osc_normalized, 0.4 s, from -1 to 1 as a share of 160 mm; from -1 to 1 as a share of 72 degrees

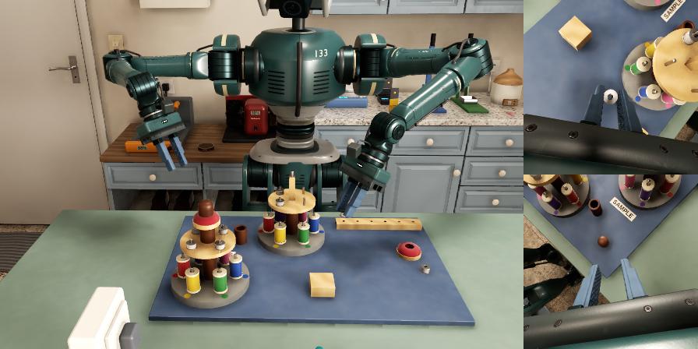R 384 -315 189, 27 39 -88, 82 -57 0, 31. L 506 95 127, 25 -43 -87, -87 -50 0, 20. Base. Camera 1435 -65 643, -91 -3 -42, -3 100 -1

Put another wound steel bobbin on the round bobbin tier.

[0.000, 0.000, 0.000, 0.000, 0.000, 0.000, 0.44, -0.332, -0.363, 0.270, 0.000, 0.000, 0.000, 0.99, 0.000, 0.000, 0.000]
